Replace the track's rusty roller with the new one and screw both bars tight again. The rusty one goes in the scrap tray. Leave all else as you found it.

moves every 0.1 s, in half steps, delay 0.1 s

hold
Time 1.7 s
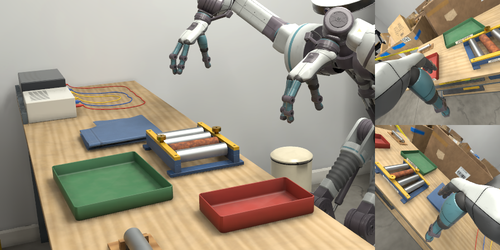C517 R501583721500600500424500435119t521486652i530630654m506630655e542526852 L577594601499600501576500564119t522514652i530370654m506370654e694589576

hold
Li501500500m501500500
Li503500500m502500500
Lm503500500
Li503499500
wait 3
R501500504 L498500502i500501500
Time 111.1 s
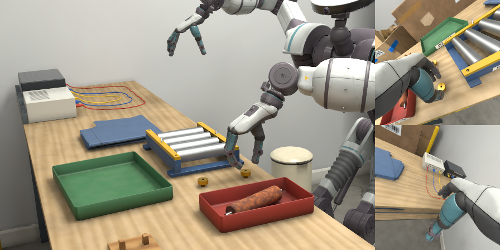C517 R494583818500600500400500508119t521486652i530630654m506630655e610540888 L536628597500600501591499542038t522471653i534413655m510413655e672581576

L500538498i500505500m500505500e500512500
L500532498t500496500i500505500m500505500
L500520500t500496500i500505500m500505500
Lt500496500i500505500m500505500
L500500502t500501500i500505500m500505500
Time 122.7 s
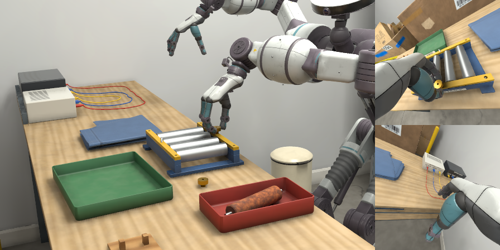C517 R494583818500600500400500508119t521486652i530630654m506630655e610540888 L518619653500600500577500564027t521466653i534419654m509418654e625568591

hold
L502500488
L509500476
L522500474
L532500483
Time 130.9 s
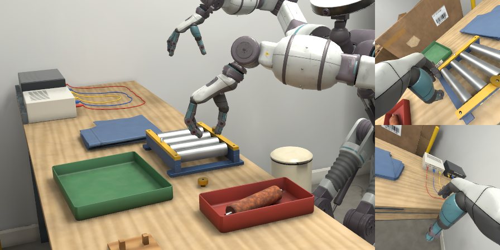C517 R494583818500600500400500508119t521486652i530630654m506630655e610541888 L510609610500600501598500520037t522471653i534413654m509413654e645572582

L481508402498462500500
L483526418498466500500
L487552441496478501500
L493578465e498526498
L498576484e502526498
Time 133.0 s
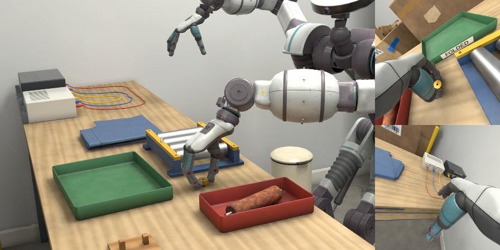C517 R494583818500600500400500508119t521486652i530630654m506630655e610540888 L505635584500600500587500550023t522466653i534422654m509422654e643582582

Lt500490498i499505499m500505498
Lt502476493i498510496m499509495
L500498500t504464487i498513494m499513493
L500478500t504467488
L500452500t503468488i497516494m499515493e500472500
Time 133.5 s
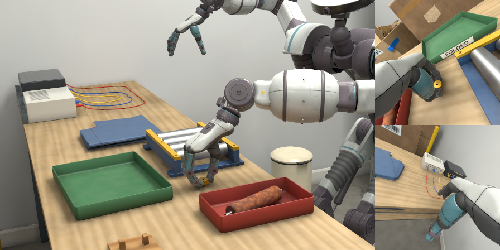C517 R494583818500600500400500508119t521486652i530630654m506630655e610540888 L505635584500600500587500550018t522463652i534424654m509424654e643582582

L499422504t503469489e496456503
L496406511e491454505
L480404531500496500500e472452514
L466424556500494500500e455460521
L451452578500492500500e438466530
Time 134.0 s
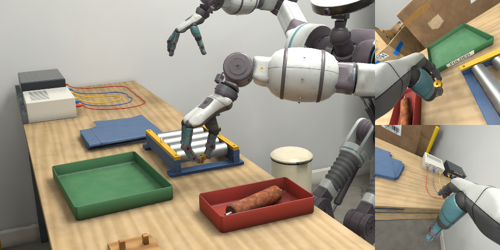C517 R494583818500600500400500508119t521486652i530630654m506630655e610540888 L504616586500600500586500551017t522462652i533424654m508424654e641573583

Re500504500 L445484591500490498500e428480535
L440490596498488500500e425484540
L444502596498488500500e425490542
L442496596500490500500e424488548
L444498596500490500500e425488552
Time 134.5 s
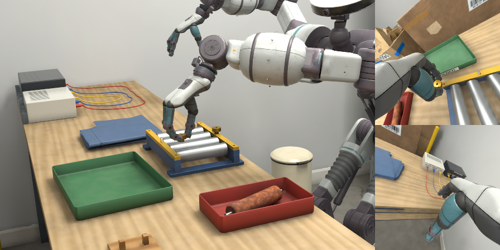C517 R494584818500600500400500508119t521486652i530630654m506630655e610541888 L490610610500600500581500558017t522462652i533424654m508424654e623567593

L443496594498490502500e426486556
L450504586498492500500e435494552
L461504565500494500500e452496542
L476512542500496500500e464502530
L489518518e486504512
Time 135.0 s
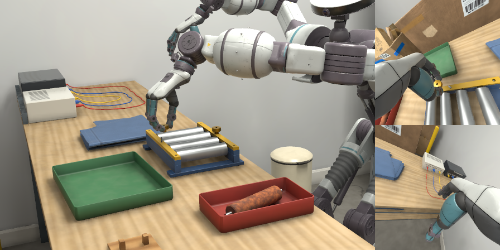C517 R494584818500600500400500508119t521486652i530630654m506630655e610541888 L476610633501600500576500565017t522462652i533424654m508424654e605564606

L497522507e494510503
L500514500
hold
hold
hold
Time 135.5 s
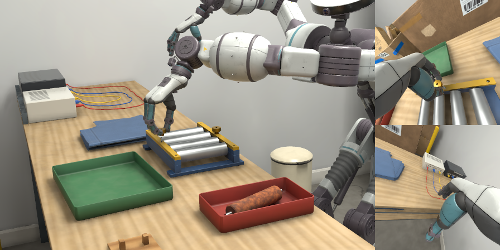C517 R494583818500600500400500508119t521486652i530630654m506630655e610540888 L475614635500600500576500565017t522462652i533424654m508424654e603566608

hold
L500500500
Lt502469488
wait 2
L498500502500498500500
L497500507
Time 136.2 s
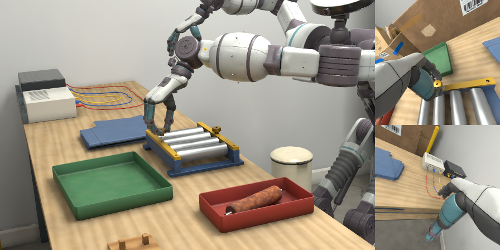C517 R494583818500600500400500508119t521486652i530630654m506630655e610540888 L475614635500600500576500565017t521462652i533424654m508424654e603566608

L497502509
L499504506
L498506502
L500510500
L500512500
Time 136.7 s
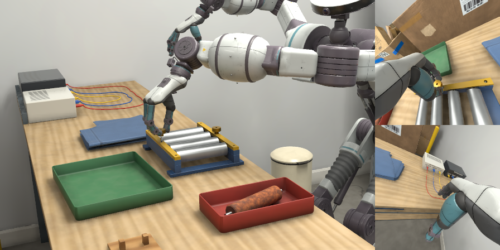C517 R494583818500600500400500508119t521486652i530630654m506630655e610540888 L474615637500600500575500566017t521462652i533424654m508424654e602566609

L500512500
L500510500
L500510502
L500510500
L500508500
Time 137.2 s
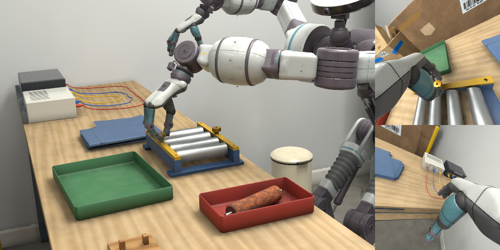C517 R494583818500600500400500508119t521486652i530630654m506630655e610540888 L474618637500600500575500566017t521462652i533424654m508424654e602568609

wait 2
Lt501478493i498512497m500511496
Lt500493498i500503499m500503499
L500500500t500501500i500499500m500499500
L500500498
L504500487
L511498476t500500499i500499500m500499500
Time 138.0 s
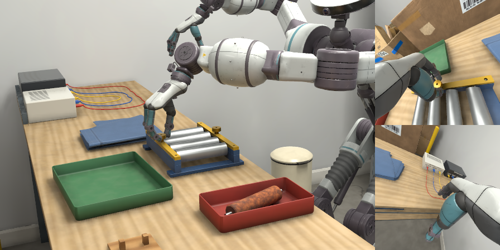C517 R494583818500600500400500508119t521486652i530630654m506630655e610540888 L474619636500600500575500566021t521464653i534422654m508422654e602569608

L524498472t500501500i500498500m500498500e525496478
L533500479t499500499i499499499e534494473
L521500517i499499499e509496493
L494500554m500499500e479496519
L457500563e452500544
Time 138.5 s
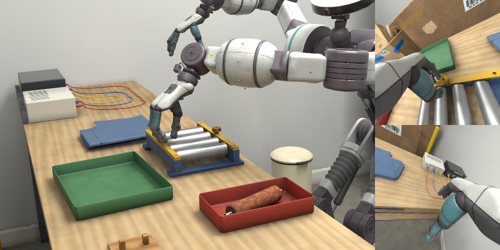C517 R494583818500600500400500508119t521486652i530630654m506630655e609541888 L479618632500600500575500566025t522465652i533419654m508421654e606568604

L438502548i501510499e447502551
L462502502i500510498e479502521
L500500458i500503500m500506498
L540498441m500503499
L561502462t499499501i500498501m500499500
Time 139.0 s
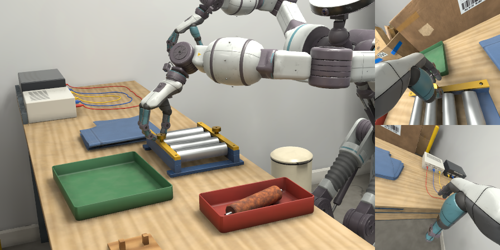C517 R493584819500600500400500508119t521486652i530630654m506630655e610541888 L471618637501600500575500566026t523467652i533421653m508420654e600568610

L537502506t497496500
L498500553t499499500e486494514
L457500565e454492543
L439502550i500510498e449498550
L462502502i500510498e475502524
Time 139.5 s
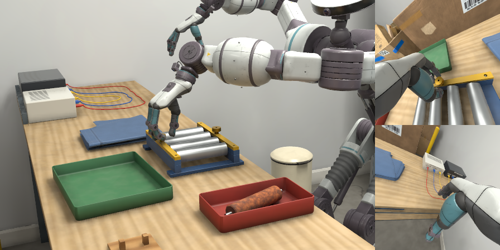C517 R494583817500600500400500508119t521486652i530630654m506630655e609541888 L476618638500600500574500567031t521466652i534413656m507416655e602568608

L499502456i500502499m501506498e516506485
L539498439i500499500m501502499e546504457
L561502462t499499500m501500500e553502451
L538502508i500498501e525500478
L498502553e484498515
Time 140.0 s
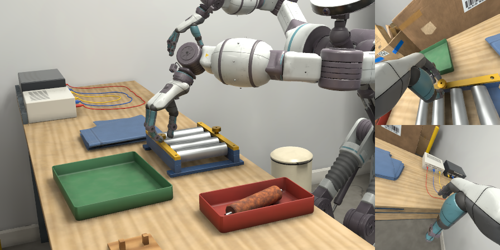C517 R494583818500600500400500508119t521486652i530630654m506630655e610541888 L478618632500600500575500566027t521467653i533419654m509419654e605569605

L455500563e454494543
L439502550i500509498
L462502502i500509498
L499502456i500502500m500505499
L540498441
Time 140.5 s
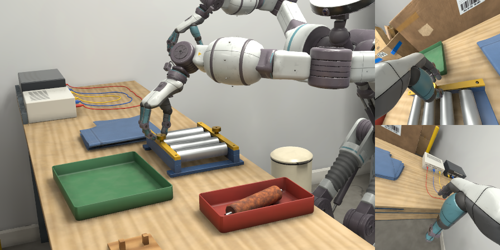C517 R493584818500600500400500508119t521486652i530630654m506630655e610541888 L471619641501600500575500566027t521466653i533419654m509417654e598568612

L559500463i500498500m499500500e555498451
L536502509i500499500m500499500e523492480
L496500555t499499500i500499500e482494517
L457500565e452498544
L438502548i500509498e447504551
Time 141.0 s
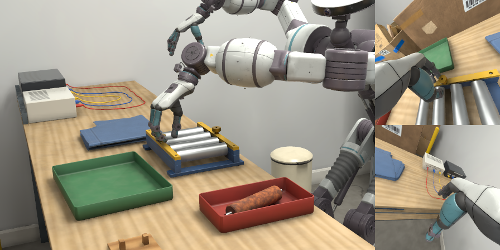C517 R494583817500600500400500508119t521486652i530630654m506630655e610541888 L479618635499600500575501567032t521466653i534410656m509418654e605568605

L462502502i499508499e475504524
L499502456i500502500m500505499e516506485
L540500441i500499500e546502457
L559502463t499499500m500501500e555500451
L536500509t498496500i500499500m500499500e527498478
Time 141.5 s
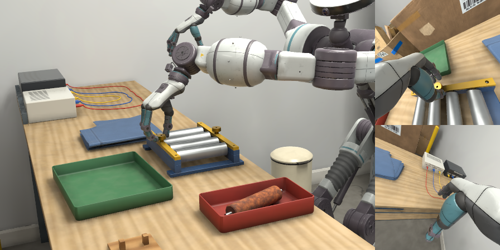C517 R494584818500600500400500508119t521486652i530630654m506630655e610541888 L474619635500600500575500566030t523469653i534419654m509418654e602569608

L496500555t500499500e482496517
L457502565e452500544
L438504548i500509499e447504551
L462504500i500508499e475502524
L499500456i500502500m501505499
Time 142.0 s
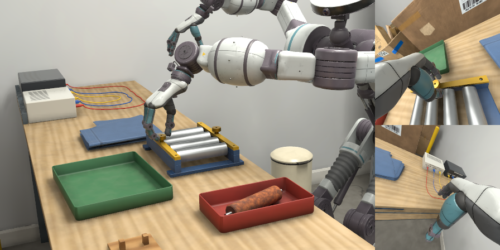C517 R494584818500600500400500508119t521486652i530630654m506630655e609541888 L472619640500600500575500566030t521466653i534417655m509413655e599568611

L540498441i500499500
L559502463m500501500
L536500509
L496500555e482492517
L457502565e454492543
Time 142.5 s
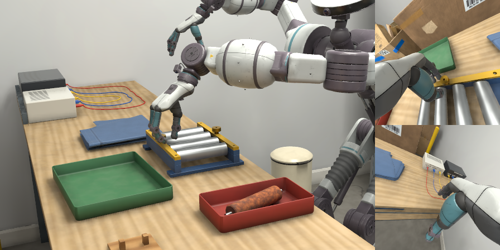C517 R494583817500600500400500508119t521486652i530630654m506630655e610541888 L480619633500600500575500566029t521467653i534417655m509418654e606569604

L438502548i500509498e449500550
L462502502i500508498e475504524
L499504456i500502500e516506485
L540500441i500500501e546504457
L559500463i500499501e555500451
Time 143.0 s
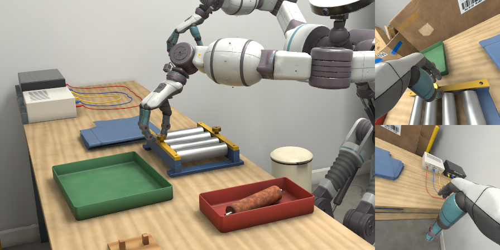C517 R493584819500600500400500508119t521486652i530630654m506630655e610541888 L471619637501600500575500566028t523467653i534419654m509418654e600569610

L533500501i500499500e523496480
L494500539
L469500537
L470502517i500505499
L484500500i499506499
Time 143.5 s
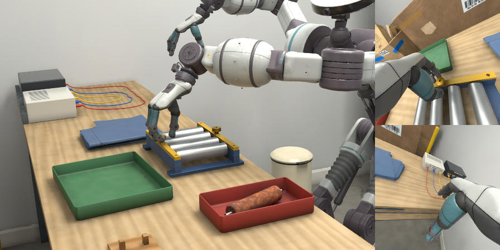C517 R494584818500600500400500508119t521486652i530630654m506630655e610540888 L476619636500600500575500566031t521467653i534413655m509418654e603569607

hold
L500500498i500501500
Li500499500
hold
Li500499500
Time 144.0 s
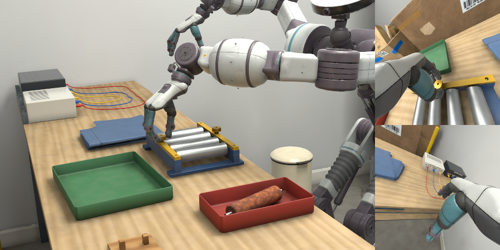C517 R494583818500600500400500508119t521486652i530630654m506630655e610540888 L474619636500600500575500566028t522466653i533419655m509418654e602569608

L498500502
hold
hold
hold
L502500488
L509500476
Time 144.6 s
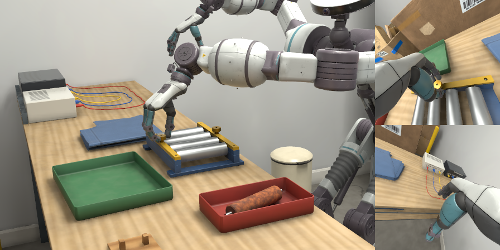C517 R494583818500600500400500508119t521486652i530630654m506630655e610540888 L474619636500600500575500566028t522466653i533418654m509418654e602569608

L524500474
L534500485e529494475
L519500519e511494492
L492498554e481492519
L457500563e454496543
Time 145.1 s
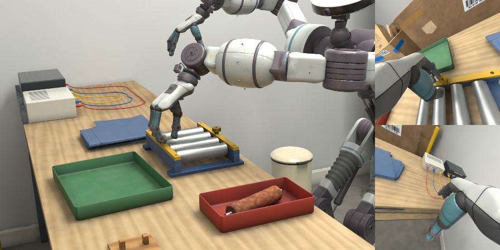C517 R494583817500600500400500508119t521486652i530630654m506630655e610541888 L479619634500600500575500566031t521467653i533412655m509418654e606569604

L440502547i500510498
L462502502i500508499
L499502454i500502500m501505499
L541500439i500499500m500501500
L561500462i500498500e553498451
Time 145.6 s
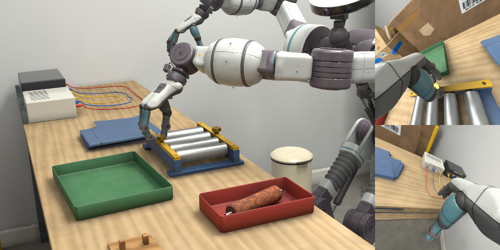C517 R493584819500600500400500508119t521486652i530630654m506630655e610541888 L472619636501600500575500566030t524469654i534419654m509418654e599569611

L538502508e527494478
L496500555e484490517
L457502565
L438502548i500510499
L462504500i499507499
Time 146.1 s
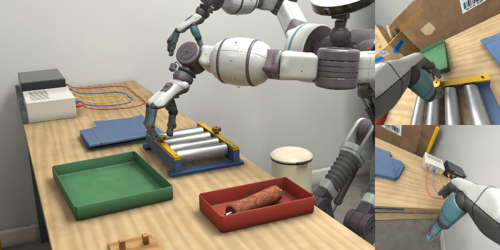C517 R494583817500600500400500508119t521486652i530630654m506630655e609540888 L476619638500600500574500567033t521467653i534413655m508414656e602568608

L501502453i500502500m501505498
L542500441i500499500m500501499e550500454
L559500465e555496451
L537500506t495496499e525498478
L498500553t499499500m500500501e486496514
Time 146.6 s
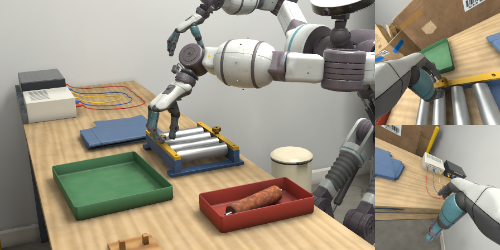C517 R494583818500600500400500508119t521486652i530630654m506630655e610541888 L479619632500600500575500566028t522467653i534418655m509418654e605569605

L457502565e454494543
L437502552i500508498
L458502504i500509498
L496502460i500502500m501505498
L540500441i500500501m500501499
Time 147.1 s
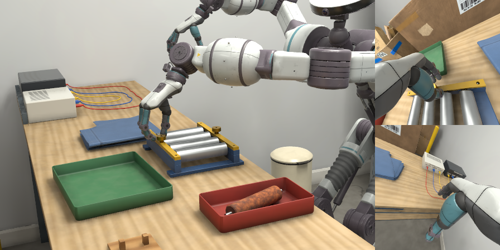C517 R493584819500600500400500508119t521486652i530630654m506630655e610541888 L470619639501600500575500566028t521466653i534419654m509418655e598569612

L559500463e555498451
L534500499i500499500m500499500e527494478
L494500539e486492514
L471502537e473502524
L468500519t500498500i500503499m500501500e477500522
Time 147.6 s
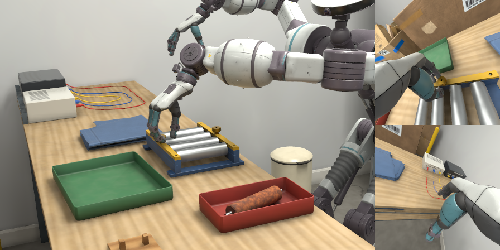C517 R494583817500600500400500508119t521486652i530630654m506630655e610541888 L477619635500600500575500567031t521467653i534412655m509418654e605568605

L482502503t500495500i500502499m500505500
L495496497t500495500
Lt500500499m500505500
Lt500493498i500503500m500502499
Lt502478493i499511498m499508496
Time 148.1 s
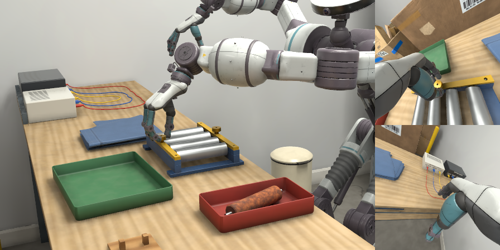C517 R494583818500600500400500508119t521486652i530630654m506630655e610541888 L474619637500600500575500566026t522465653i534416654m509421655e602568609

Lt503471491i498513497m499511495
L498498500500504500500t503475492i499509497m499510496
L498498498500516500500t503473491i499509497m499511495
L498498498500528500500t504470488i498511496m499513494
L498498498500536502500t504466486i498513496m500515493
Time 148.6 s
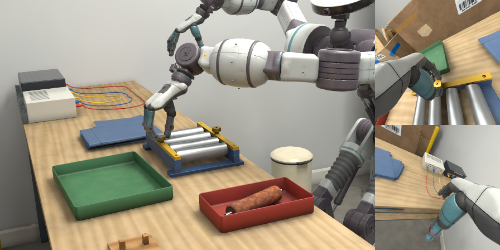C517 R494583818500600500400500508119t521486652i530630654m506630655e610541888 L474619637501600500580500560019t522461653i534421653m508422654e602569608

L498498498500538502500t504465485i498514495m500515493
L496498499502538500500
L494498501502540500500t500466486e516512485
L494498503500540500500
L494498503500538502500
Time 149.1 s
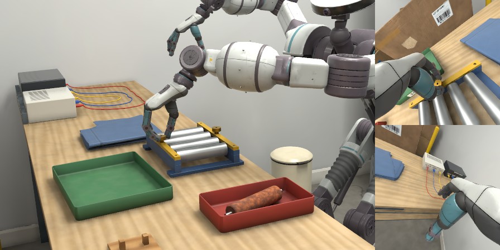C517 R494583818500600500400500508119t521486652i530630654m506630655e610541888 L475619636500600500596500529016t527460652i534422653m508425653e607573603

L494498503502538502500t497466486m500513494
L494498503502540500500
L494500503500540500500e504514497
L495500505500540500500t495467486
L495500505500540500500
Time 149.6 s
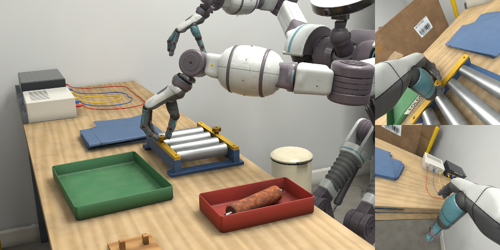C517 R494583818500600500400500508119t521486652i530630654m506630655e610541888 L475619636500600500600500496016t528460652i534421653m508425653e609577601

L495500507502538500500
L495500507502530502500t493467486m500511495
L495500507500522502500
L497500507500518500500t491467485
L498500502500498500500
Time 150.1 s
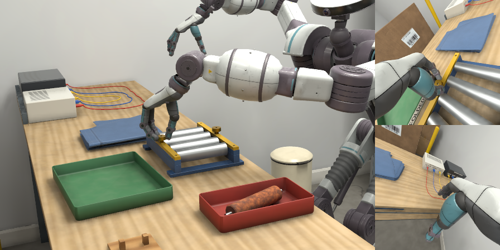C517 R494583818500600500400500508119t521486652i530630654m506630655e610541888 L474619636500600500596500471015t528460652i534421653m507426653e608581601

L498500502
Lt490467486
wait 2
Lt492472489i498512497m501509496
L496498503t496488496i499505498m501504498
Lt501500500i500500499m499500500
L498494502i500499500m500499500
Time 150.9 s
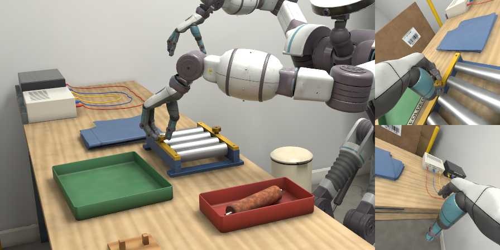C517 R494583818500600500400500508119t521486652i530630654m506630655e610541888 L475619636500600500597500474017t526460652i534421653m508425653e609581601

L498476502t499500500m500499500
L503452504
L519428507t499501499i500498500m500498500e509462495
L540418512t498507500i500493501m500492501e524454484
L567426518t497511501i500489501m501488501e544458471
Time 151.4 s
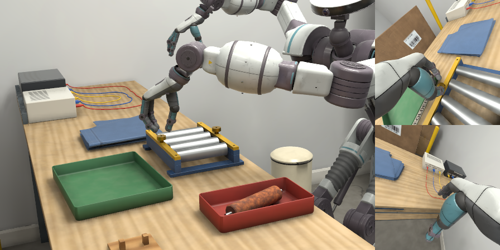C517 R494584818500600500400500508119t521486652i530630654m506630655e610541888 L476610637500600500596500473019t526461652i534419653m507424653e609577601

L584440524t496513501i500486501m501486501e557470463
L591450525t497513500i500487500m501487500e561476462
L587456525t498513500i500487500m501488500e560478467
L568462520t499512500i500488500m501488500e545480477
L549474515t499512500i500488500m501489500e532484485
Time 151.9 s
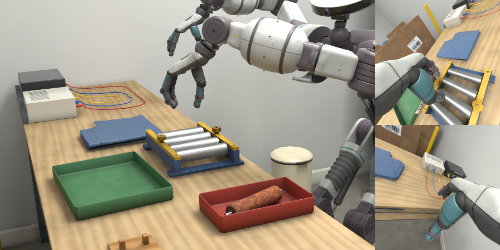C517 R494583818500600500400500508119t521486652i530630654m506630655e610541888 L497594642499600499596501473056t522479653i534401654m508405654e624568592

L524488509t499512500i500489500m500489500e513494494
Lt500512500i500489500m500489500
Lt500512500i500489500m500488500
Lt500511500i500491500m500488500
Lt500511500i500490500m500489500
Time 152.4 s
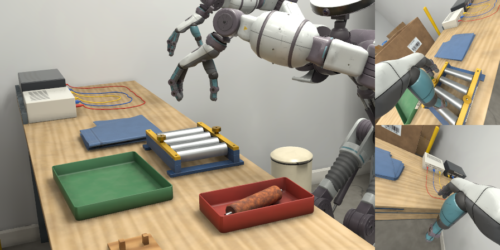C517 R494584818500600500400500508119t521486652i530630654m506630655e610541888 L503590644500600500596500473092t522497653i534382655m509387654e628567590

L502500500t500511499i500492499m500489500
Lt500509498m500490500
Lt500506499i500498499
hold
hold
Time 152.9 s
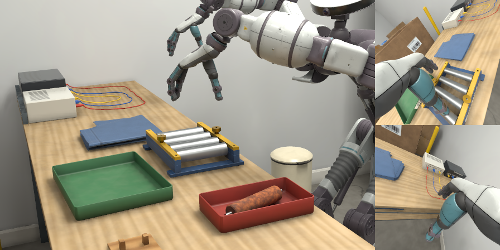C517 R494583818500600500400500508119t521486652i530630654m506630655e610541888 L503590644500600500596500473119t521513652i534371654m509370654e628567590

hold
L502500498
hold
hold
hold
hold
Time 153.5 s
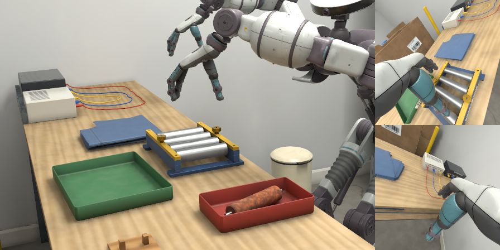C517 R494583818500600500400500508119t521486652i530630654m506630655e610541888 L503590644500600500596500473119t521514652i534371653m509370654e628567590

hold
hold
hold
hold
hold
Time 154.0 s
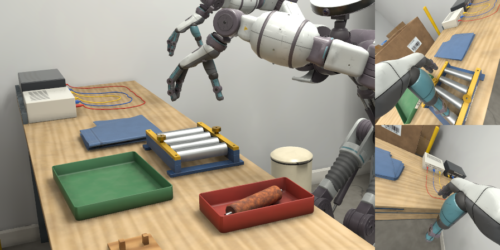C517 R494583818500600500400500508119t521486652i530630654m506630655e610541888 L503590644500600500596500473119t521514652i534371653m509370654e628567590

hold
hold
hold
hold
hold
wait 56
done
